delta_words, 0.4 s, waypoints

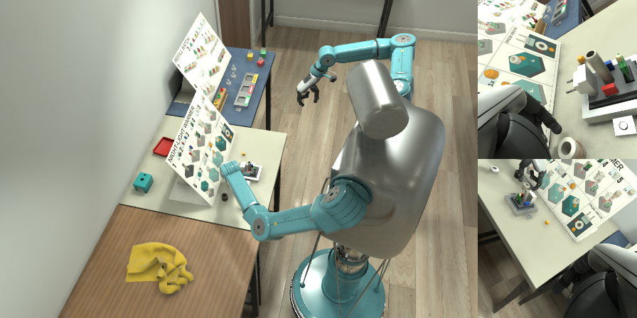R 234 1227 1314, 21 98 -5, -97 20 -9, 25, tips 15 19 124, 15 75 126, 6 43 74. L -114 1386 1025, 0 100 -1, 30 -1 -95, 27, tips 15 -18 125, 15 -76 125, 6 -43 74. Base. Camera 1419, -4 77 63, 100 6 0

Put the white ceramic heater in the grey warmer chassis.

R right 0 close 1t500500500i500500500m500500500 L down 4t500500500i500500500m500500500
